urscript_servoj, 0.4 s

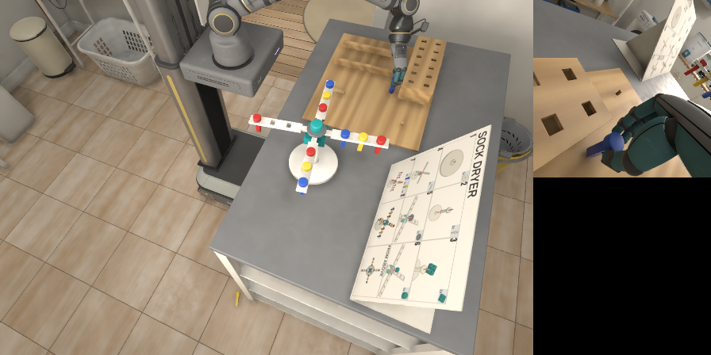R joints -22 59 -2 57 -37 71 108, 604 99 920, 0 0 -100, 30 -95 0, 19, tips 13 23 105, 18 55 106, 4 54 105. Torso joints 586. Base. Camera 595 -787 1717, -26 43 -87, 91 40 -7
servoj([-0.3923, 1.0323, -0.0398, 0.9874, -0.6496, 1.2396, 1.8887])
rq_move(195)
set_thumb([0.013, 0.023, 0.105])
set_index([0.018, 0.055, 0.106])
set_middle([0.004, 0.054, 0.105])
set_torso([0.586])
set_base([0.000, 0.000, 0.0000])

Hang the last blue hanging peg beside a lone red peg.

servoj([-0.3776, 0.9032, -0.0448, 1.1165, -0.6579, 1.2114, 1.8507])
rq_move(251)
set_thumb([0.014, 0.033, 0.102])
set_index([0.017, 0.047, 0.103])
set_middle([0.004, 0.050, 0.104])
set_base([0.000, 0.000, -0.0002])
